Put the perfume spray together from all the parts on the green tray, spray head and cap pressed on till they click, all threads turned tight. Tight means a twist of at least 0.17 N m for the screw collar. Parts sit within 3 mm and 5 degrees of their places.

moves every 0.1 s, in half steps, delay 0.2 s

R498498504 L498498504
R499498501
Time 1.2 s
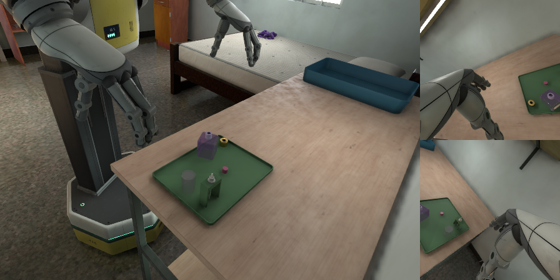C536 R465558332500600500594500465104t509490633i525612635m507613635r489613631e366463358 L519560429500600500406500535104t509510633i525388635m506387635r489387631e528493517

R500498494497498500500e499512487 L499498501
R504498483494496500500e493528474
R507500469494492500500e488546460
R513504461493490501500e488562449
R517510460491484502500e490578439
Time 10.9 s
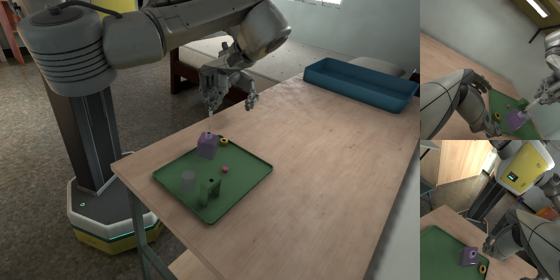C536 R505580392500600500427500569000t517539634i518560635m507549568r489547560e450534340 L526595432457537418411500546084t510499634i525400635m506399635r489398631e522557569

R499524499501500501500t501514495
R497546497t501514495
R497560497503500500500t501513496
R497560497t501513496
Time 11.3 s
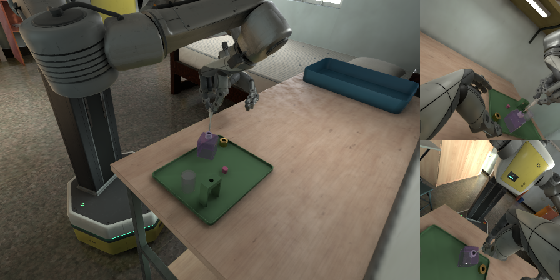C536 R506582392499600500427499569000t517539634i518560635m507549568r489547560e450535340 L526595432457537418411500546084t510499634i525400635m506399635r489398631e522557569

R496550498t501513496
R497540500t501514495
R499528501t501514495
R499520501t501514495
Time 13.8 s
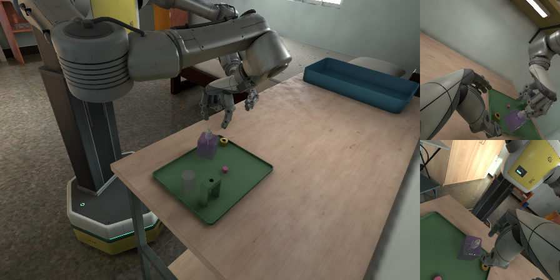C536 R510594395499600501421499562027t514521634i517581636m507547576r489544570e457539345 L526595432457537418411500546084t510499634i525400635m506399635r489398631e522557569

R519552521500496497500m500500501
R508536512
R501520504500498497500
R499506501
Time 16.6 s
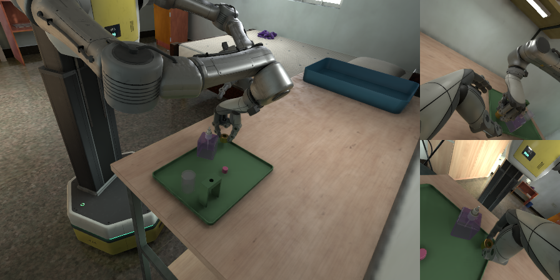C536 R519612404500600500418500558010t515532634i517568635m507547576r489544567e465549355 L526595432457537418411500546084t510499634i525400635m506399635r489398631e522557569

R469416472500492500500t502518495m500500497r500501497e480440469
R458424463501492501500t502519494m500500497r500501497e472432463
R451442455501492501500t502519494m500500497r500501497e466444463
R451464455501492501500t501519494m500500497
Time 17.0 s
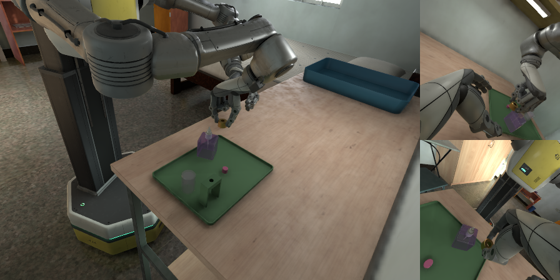C536 R514595400501600500415501553010t515532634i517568635m507548572r489545563e463539350 L526595432457537418411500546084t510499634i525400635m506399635r489398631e522557569

R463488466500494503500t501518495m500501497r500501498
R478506479499494501500t501518495
R490512493t501518495
Rt501519494
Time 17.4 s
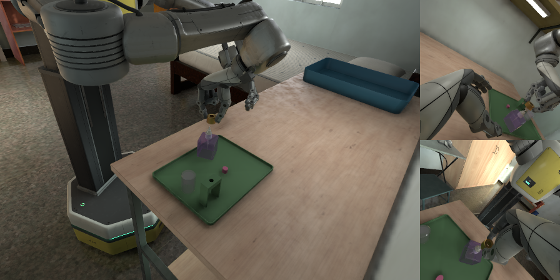C536 R506590392500600500413500548010t515532634i517568636m507548568r489546560e455531343 L526595432457537418411500546084t510499634i525400635m506399635r489398631e522557569

Rt501519494
Rt501519494
Rt501518495
Rt501518495
Rt501518495 L497500497
Rt501519494 L487504480
Rt501519494 L475510458
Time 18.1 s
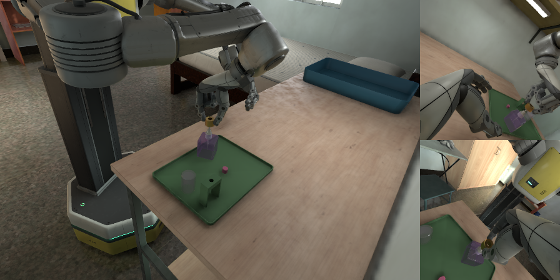C536 R505591391500600500412500547010t515532634i517568635m507549568r489546560e454532343 L526595432457537418411500546084t510499634i525400635m506399635r489398631e522557569

Rt501519494 L463518430
Rt501518495 L456524413
Rt501518495 L453524410500500500500e485582416
R497498500t501518495 L457522420e482572421
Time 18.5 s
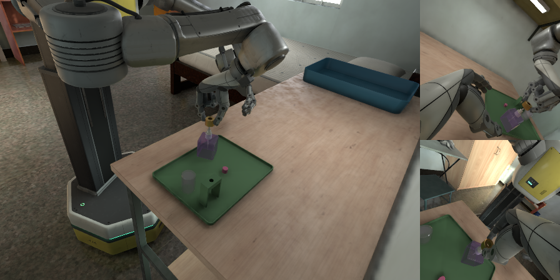C536 R506591391500600500412500547010t515532634i517568636m507549568r489546560e454532343 L523596426457537418411500546084t510499634i525400635m506399635r489398631e521565562

Rt501519495 L467516441e486550440
Rt501519494 L476510459e491532457
Rt501519494 L487504480500500500500e495514477
Rt500518494
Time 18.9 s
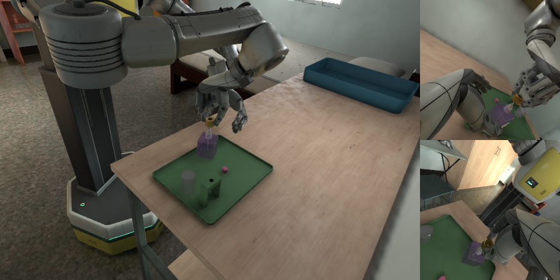C536 R505591391500600500412500547010t515532634i517568635m507549568r489546560e454532342 L514602407457537418412500547084t510499634i525400635m506399635r489398631e518579547

Rt500518495
Rt500518495
Rt500518495
Rt500519494
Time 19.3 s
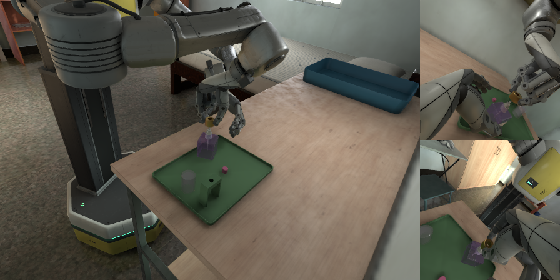C536 R505591391500600500412500547010t515532634i517568636m507549568r489546560e454532342 L512603404457537418412500547084t510499634i525400635m506399635r489398631e517582544

Rt500519494 L497500500t500499500i500503500m500502500r500502500
Rt500519494 L492510488t501496500i500506500m500505500r500505500e489520485
Rt500518495 L484520474i500506500m500505500r500505500e474540472
Rt500518495 L479528465t501496500i500506500m500505500r500505500e471544462
Rt500518495 L478528464t501496500i500506500m500505500r500505500e472540461
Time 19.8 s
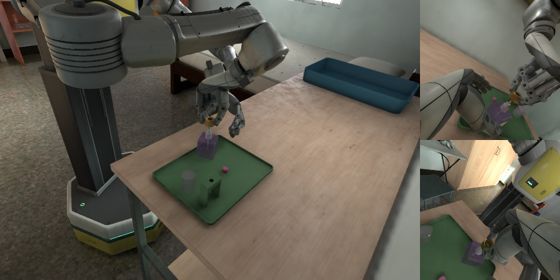C536 R505591391500600500412500547010t515532634i516568636m507549568r489546560e454532342 L512604403457538418412500547080t511498634i525402635m506401635r489400631e516583543

Rt500519494 L480524469t501496500i500506500m500505500r500505500e475536466
Rt500519494 L487516477t501496500i500505500m500505500r500505500
Rt500519494 L491510487t501496500i500505500m500505500r500505500
Rt500518495 L493506493t501495500i500505500m500505500r500505500
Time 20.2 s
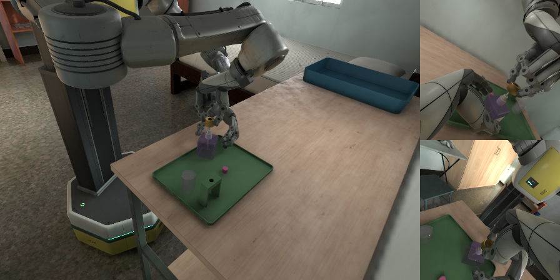C536 R505591391500600500412500547010t515532634i517568636m507549568r489546560e454532342 L508609396456537418412500547068t512493634i525410635m506408635r489407631e510592536

Rt500518495 Lt501495500i500505500m500505500r500505500
Rt500518495 Lt501495500i500505500m500505500r500505500
Rt500519494 Lt501495500i500505500m500505500r500505500
Rt500519494 Lt500501500i500499500m500505500r500505500
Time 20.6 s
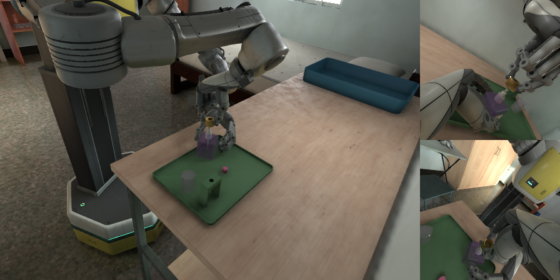C536 R505591391500600500412500547010t515532634i517568636m507549568r489546560e454532342 L507611394457537418412500547056t512487634i525416635m506414635r489413631e509594534

Rt500519494 Lt500501500i500499500m500505500r500505500
Rt499518495 Lm500505500r500505500
Rt499518495i503481494 Lt501491500i500505500m500501500r500504500
Rt499518495 Lt502477497i499512498m500503498
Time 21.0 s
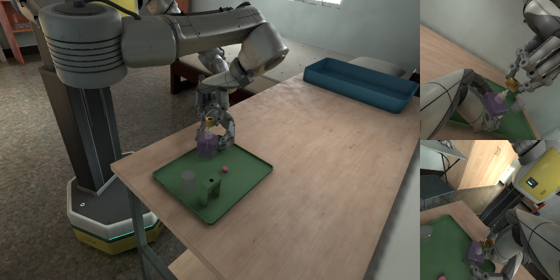C536 R505591391500600500412500547010t515532634i516568636m507549568r489546560e454532342 L507611394457537418412500547053t512487634i525417635m506419636r489419631e509594534

Rt499519494 Lt503465492i499518496m500507497r500504499
Rt499519494i503482494 Lt503465491i499518496m500509497r500506499
Rt499519494 Lt503464491i498520495m500512497
Rt499518495 Lt503465491
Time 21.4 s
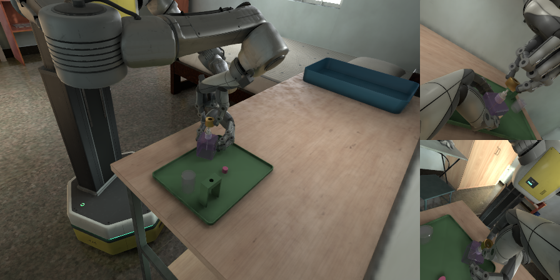C536 R505591391500600500412500547011t515531634i517568636m507549568r489546560e454532342 L507611394457538418412500547048t513483634i525419635m506420635r489421632e509594534

R499500501t499518495 Lt503465491
R497514503501500501500t499518495 Lt503465491
R496530504t500519494 Lt503465491
R497536503501500501500t500519494 Lt503465491
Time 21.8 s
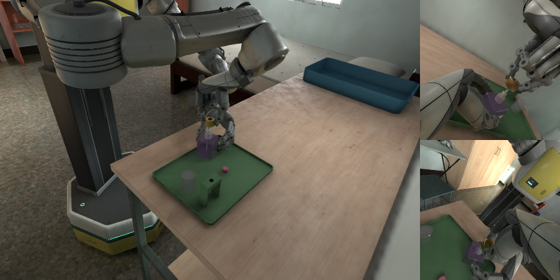C536 R505591391500600500412500547011t515531634i517568636m507549568r489546560e454532342 L507611394457538418412500547047t513483634i524420635m507420635r489422632e509594534

R499530501t500519494 Lt503465491
R499524501t499518495 Lt503465490r500507498
R497516503501504499500t499518495 Lt503465490
R497508503500522500500t499518495 Lt503465491
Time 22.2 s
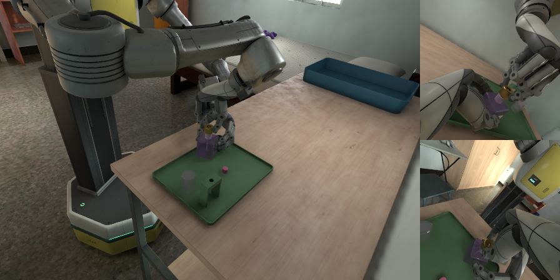C536 R505598391499600501412499547010t515532634i517568636m507549568r489546560e454536343 L507611394457538418412500547047t513483634i524420635m507420635r489422632e509594534

R497502503500546500500t499519494e475498482 Lt503465491r500506499
R497498503500574500500t500519494 Lt503464491
R499498501499596499500t499519494 Lt503464490
R499498501500606500500t499519494e420490454 Lt502464491
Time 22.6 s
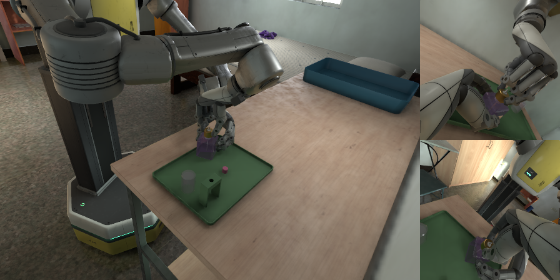C536 R505600392499600501417499556011t515531634i517568636m507549568r489546560e452538341 L507611394457537418412500547047t513483634i524420635m507421635r489422631e509594534

R499498501501608499500t499519495 Lt502464491
R499498501501610499500t499518495 Lt502464491
R499498501499608499500t499518495 Lt502464491
R499500501499604499500t499519494 Lt502464491
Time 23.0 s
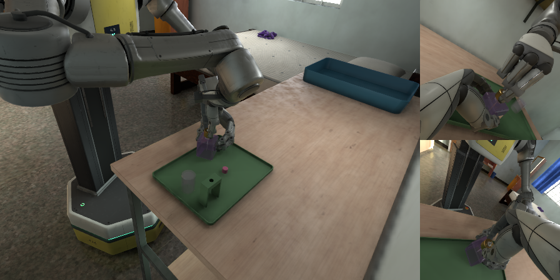C536 R505601392500600501480499598010t515532634i517568636m507549568r489546560e436535332 L507611394457538418412500547047t513483634i524420635m507421635r489422631e509594534

R500500500500598497500t499519494 Lt502464491
R499500501500594497500t499518494 Lt502465491
R499500501500592497500t499518495e455540492 Lt502465491
R499500501500596497500t499518495 Lt502465491
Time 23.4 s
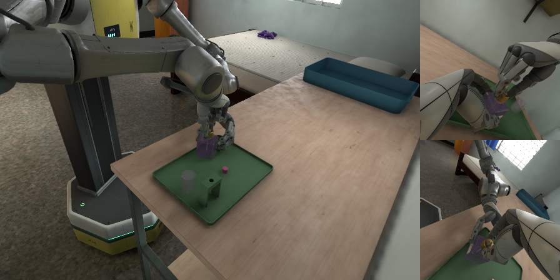C536 R505601392500600499551501586010t516532634i517568636m507549568r489546560e421531327 L507611394457537418412500547047t513483634i524420635m507420635r489422632e509594534

R499500501500602497500t499518495 Lt502465491i499520496
R500500503500608497500t499518495 Lt502465491
R501500501499610499500t499518495 Lt502465491
R501500501499610499500t499518494 Lt502465491
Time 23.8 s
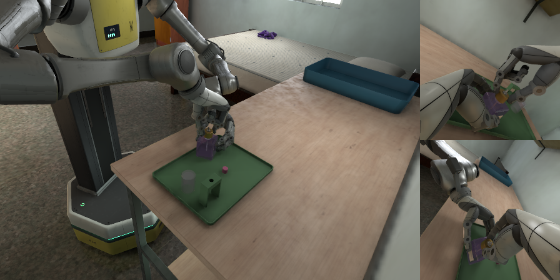C536 R505600392500600500590500544010t515532634i517568636m507549568r489546560e414542326 L507611393457538418412500547047t513483634i524420635m507420635r489422632e509594533

R500500500496610498500t499519494 Lt502465491
R500500500497604500500t499518494e595568559 Lt502465491r500507498
R500500500496596501500t499518495e595536554 Lt502465491
R499500501497584503500t499519494e596474537 Lt502465491
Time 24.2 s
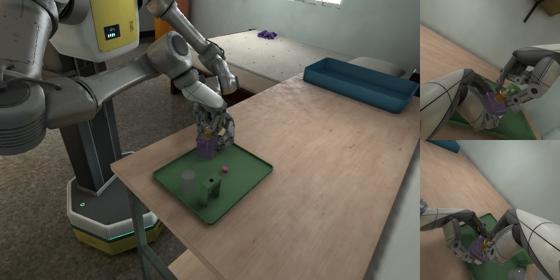C536 R506601392501600501595499469010t515532634i517568636m507549568r489546560e425559333 L507611394457538418412500547047t513483634i525420636m507420635r489422632e509594534

R499498501496558501500t499519494e572448516 Lt502464491
Rt499519494 Lt502464491
Rt499519494 Lt502464491
Rt499519494 Lt501464491r500506499
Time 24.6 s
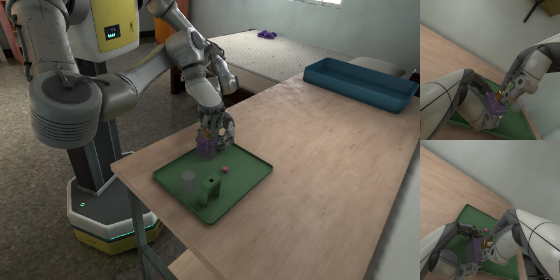C536 R506601392501600500555499416011t515531634i517568635m507549568r489546560e442558340 L507611394457537418412500547047t513483634i525420636m507421635r489422631e509594533

Rt499516495i502485495 Lt501464491
R499498501499496501500t500507498i501494498e502486496 Lt501464491
R499498501500492500500t500499500i500501500e499478493 Lt501465491
R499498501500490500500e496474490 Lt501464491m499511497
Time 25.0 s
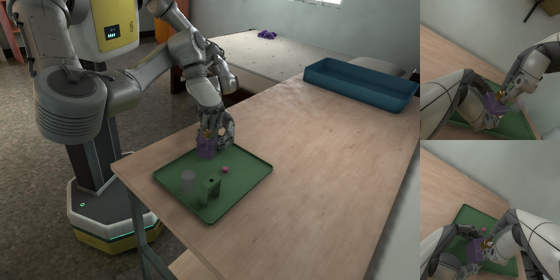C536 R506601391500600499553499415011t515531634i517568635m507549568r489546560e443557340 L507611394457537418412500547047t513483634i525420636m507420635r489422631e509594534

R497498500500488500500e495472488 Lt501464491
R499498501500472500500t500499500i500501500 Lt501464491
R499498501500452500500t500498500i500502500 Lt501464491
R499498501501426499500t500496500i500506500m500500502r500499502 Lt501465491
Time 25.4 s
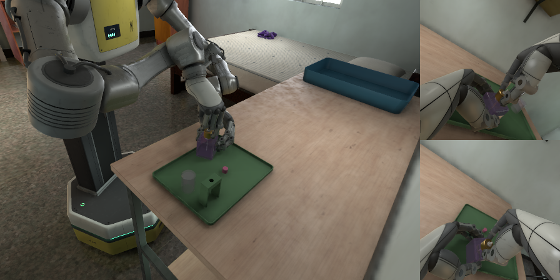C536 R506601391500600499558499419014t515529634i517569636m507549568r489546560e443552339 L507611394457537418412500547047t513483634i525420636m506420635r489422631e509594534

R497498500501404499500t499496500m500499506r500499506 Lt501465491
R496496501501392499500t500498500m500499506r500497507 Lt501464491
R496496501501388499500t500501500i499501500m500500507r500498507 Lt501464491
R499496501503388500500m500500506r500499505 Lt501464491
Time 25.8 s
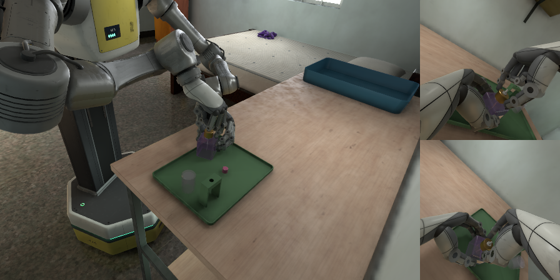C536 R506601391500600498589499455020t514525634i517574636m507548570r489545562e431545331 L507611394457537418412500547047t513483634i525420636m506421635r489422632e509594534

R499496501504388499500m500500505r500500504 Lt501465491
R500496503504400499500m500499504e492416497 Lt501465491e502496496
R500494503503412497500m500500502 Lt501464491
R501494501503422497500 Lt501464491
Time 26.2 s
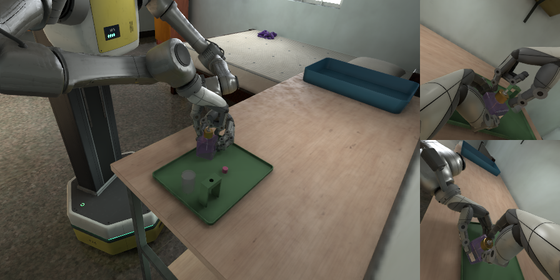C536 R505601391500600498595501532019t515526634i516576636m507547578r489543570e417532326 L507611394457537418412500547047t513483634i525420636m506421635r489422632e509594534

R500494500501424499500 Lt501464491
R501494501501424501500e543498512 Lt501465491r500507498
R500494506501420501500e545540510 Lt501465491
R497496506501408501500 Lt501464491
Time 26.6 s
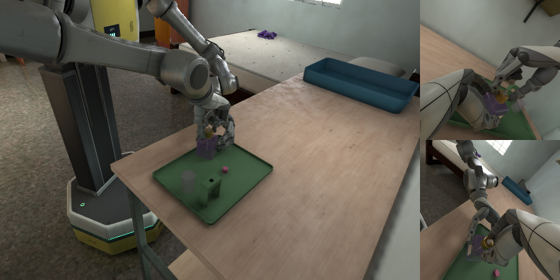C536 R505601391501600499561500579019t515526634i516576636m507547580r489543571e422517327 L507611394457537418412500547047t513483634i525420636m506421635r489422632e509594534

R497494506503396500500 Lt501464491r500506499
R498494507501390501500 Lt501464491m500510497
R500496508501388501500e599528545 Lt501464491
R500496506500388503500 Lt500464491
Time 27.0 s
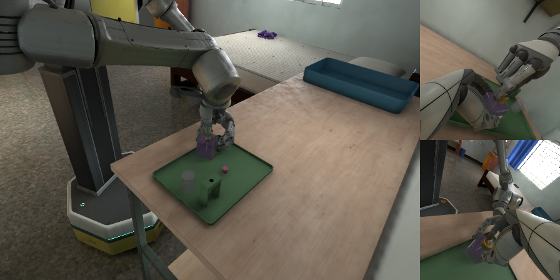C536 R505601391502600501502499600019t515526634i516576636m507547580r489543571e432525330 L507611394457538418412500547047t513483634i525420636m506421635r489422631e509595534

R498496504499394501500 Lt500465491r500507498
R498498504499432501500 Lt500465491
R498498504499472501500 Lt500464491
Lt500464491
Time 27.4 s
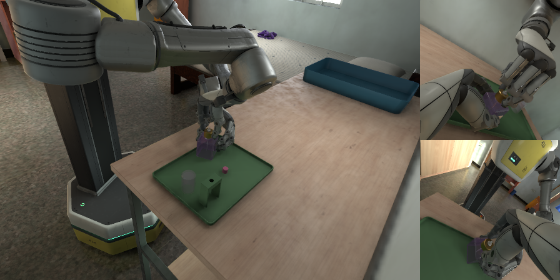C536 R505601391500600502431499573019t515526634i516576636m507547580r489543571e449530339 L507611394457537418412500547047t513483634i525420636m506421635r489422631e509595534

Lt500464491r500506499
Lt500464491
Lt500464491
R500498503 Lt500465491
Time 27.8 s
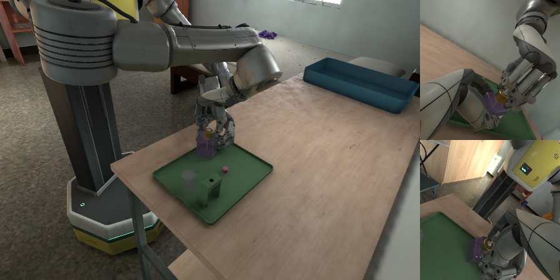C536 R505601391500600501423499564019t515526634i516576636m507547580r489543571e452531341 L507611394457537418412500547047t513483634i525420636m506421635r489422631e509595534

Lt500465491
R498498504 Lt500465491
R498498504 Lt500465491
Lt500465491
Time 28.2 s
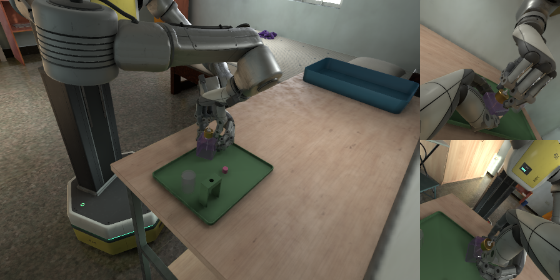C536 R506601391499600501423499564019t515526634i516576636m507547580r489543571e453531341 L507611394457537418412500547047t513483634i525420636m506421635r489422632e509595534

Lt500465491
R499498501500502500500t501504500i500496500 Lt500465491
R499498501500506500500t501506500i500494500e500496500 Lt500465491
R499498501500510500500i500494500e500494500 Lt500465491i499520495
R497498503500512500500t500502500i500494500 Lt500464491
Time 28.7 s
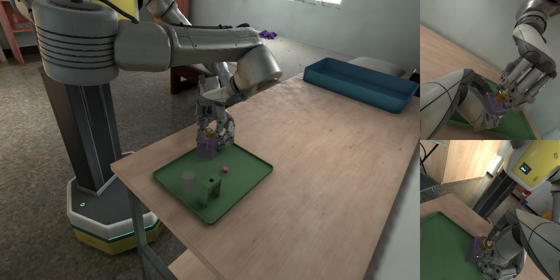C536 R506601392499600501424499564016t515528634i516574636m507547580r489543571e453531341 L507611394457537418412500547047t513483634i525420636m506421635r489422632e509595534

R497498503500522500500t500504499i500495499 Lt500464491
R499498501500542500500t501510497i502490497m500500498r500500498 Lt500465491r500507498
R499498501500566500500t501517495i502486495m500500496r500500497 Lt500465491
R497498503500592500500t502518494i503483494r500500497e431488460 Lt500465491
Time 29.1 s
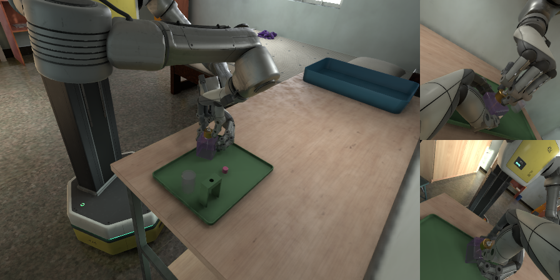C536 R506601392499600501433499574012t515530635i516569636m507547580r489543571e451530340 L507611394457537418412500547047t513483634i526420636m506421635r489422632e508594534

R496498501499608499500t502519494m500500497r500500497 Lt500464491i498519495
R497498500499614499500t502519494m500500497r500500497e413470461 Lt500464491r500506499
R497498500501608499500t501518495m500500497r500500497 Lt500464491
R499498501501596499500t501518495m500500497r500501497 Lt500464491
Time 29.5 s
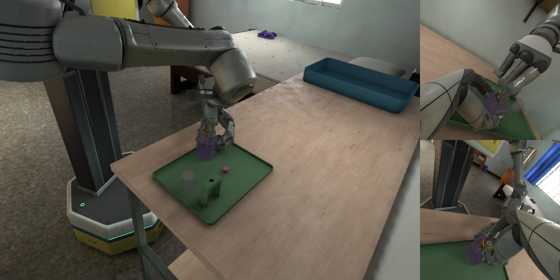C536 R506601392500600500493500600010t515531634i517568635m507547576r489543567e437527332 L507611394457537418412500547047t513484634i526420636m506421635r489422631e509594534

R499500501500586497500t501518495m500500497r500501497 Lt500464491
R497500503500580497500t501518495m500500497r500501497 Lt500464491
R496498504500578497500t501517495i502482494m500500497r500501497e455532487 Lt500464491r500507498
R497498506501580499500t501517495m500500497 Lt500464491
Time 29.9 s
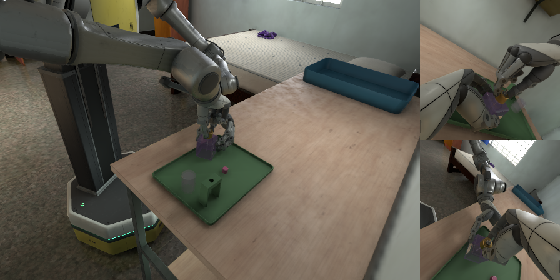C536 R506601391500600500557500582010t516532634i517569635m507548572r489544563e424521328 L507611394457537418412500547047t513483634i525420636m506421635r489422632e509594534

R497500506499590499500t501517495m500501498r500501499 Lt500464491
R498500504499604499500t501517495m500501498r500502499 Lt500464491
R500498506499612496500t501517495 Lt500464490r500506499
R501498504499614496500t501517495 Lt500464490
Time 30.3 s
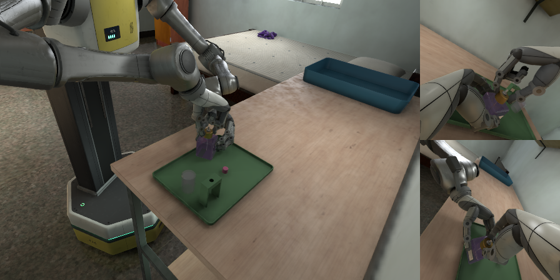C536 R505601392500600499594501535010t516532634i516569635m507548568r489545561e416530326 L507611394457538418412500547047t513484634i525421635m506421635r489422631e509595534

R501498504499614499500t501517494i503483494 Lt500464490
R500498503497614500500t501518495 Lt500464491
R500498503496616501500t501518495e613550562 Lt500464491
R500498506496612501500t502518495i503484495e616510562 Lt500464491
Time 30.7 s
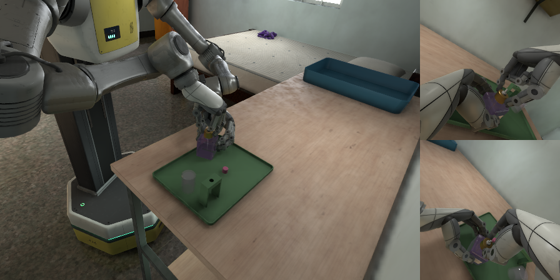C536 R506601392501600501590500457011t515532634i516568635m507549567r489547560e426547330 L507611394457538418412500547047t513484634i525420635m506421635r489422631e509595534

R500498506496578501500t501519494e584488545 Lt500464491
R500498503496536501500t501519494 Lt500464491r500507498
Rt501518495 Lt500464491
Rt502518495 Lt500465491i498520495
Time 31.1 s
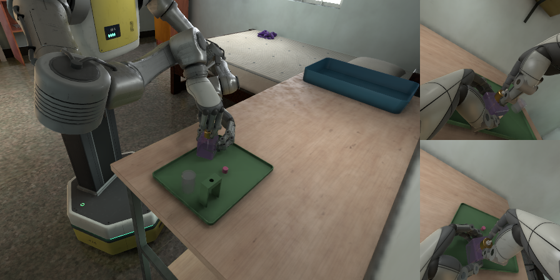C536 R506601392500600500546500411011t515531634i517568635m507549567r489547560e445551340 L507611394457537418412500547047t513483634i525420636m506421635r489422632e509594534

Rt501516496i501486496 Lt499465491
R500498503499496501500t500507498i500494498e503488497 Lt499465491r500506498
R500498503499492501500t500499500i501500500e502476493 Lt499464491
R499498501500488500500i501500500 Lt499464491
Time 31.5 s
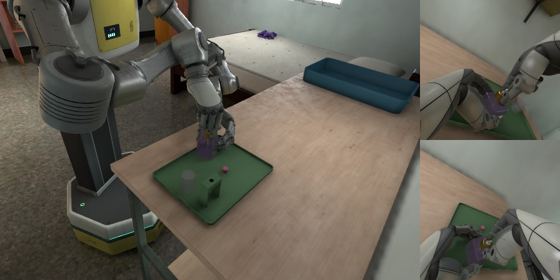C536 R506601392500600499545499410011t515531634i516568635m507549567r489547560e447551341 L507611394457538418411500547047t513483634i525420635m506421635r489422631e509594534

R500496503499486499500i501501500 Lt499464491
R499498501500472500500t500500499 Lt499464491r500505499
R499498501500454500500t500498500i500502500 Lt499464491
R497498500501426499500t499497500i500503500e434466460 Lt499464491
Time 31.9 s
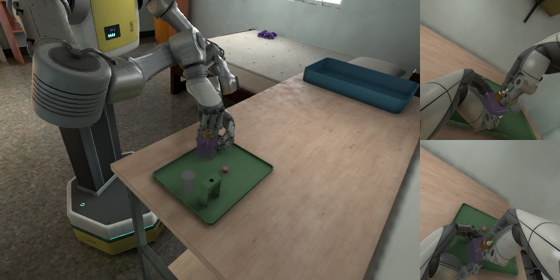C536 R506601392500600498553499415014t515529634i517570635m507549567r489547560e446548339 L507611394457537418412500547047t513484634i525420635m506421635r489422631e509594534

R499498501501402499500 Lt499464491
R496498501501388499500m500499505r500498504e397442450 Lt499464491
R496498501501384499500i499502500m500498508r500499505 Lt499464491
R499496501501384499500m499499509r500499506 Lt499464491
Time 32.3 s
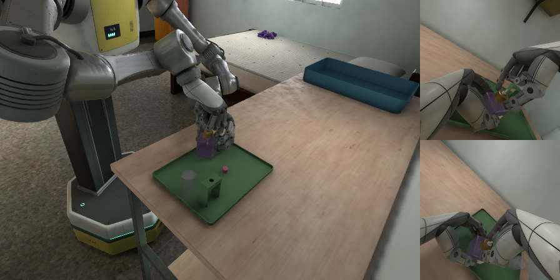C536 R506601392500600499590499457018t515527634i517573635m507549568r489547560e434541332 L507611394457537418412500547047t513484634i525420635m506421635r489422631e509594534

R499496501503384500500m499500507r500499506 Lt499464491
R499496501504396499500m500500505r500499505 Lt499464491
R501494501504414499500r500498504e510420505 Lt499464491
R501496501504426499500 Lt499464491
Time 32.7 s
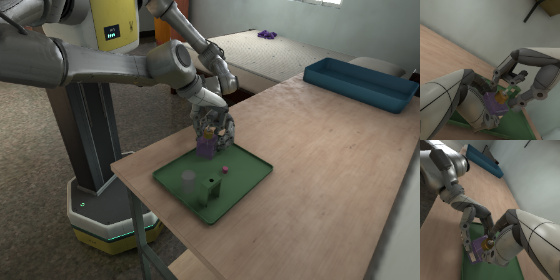C536 R505602392500600498593501537019t515526634i517575635m507547578r489545568e419528326 L507611394457537418412500547047t513484634i525420635m506421635r489422631e509594534

R500496500501432499500 Lt499464491
R500494500500434500500r500500501 Lt499464491
R500494503500436500500e536504510 Lt499464491
R498494507501432501500 Lt499464491
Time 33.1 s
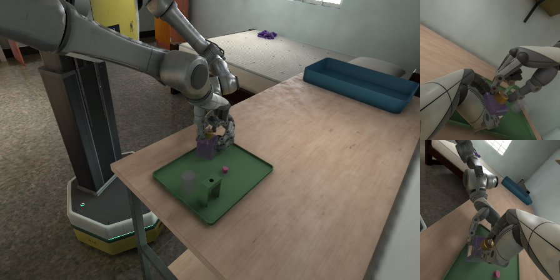C536 R505602391502600500562499578018t515526634i516575635m507547580r489543571e423513328 L507611394457537418412500547047t513484634i525420635m506421635r489422631e509594534

R496498504500414503500 Lt499464491
R498496504501396501500 Lt499464491
R498496507501386501500 Lt499464491
R498496507501392501500e590534542 Lt499464491
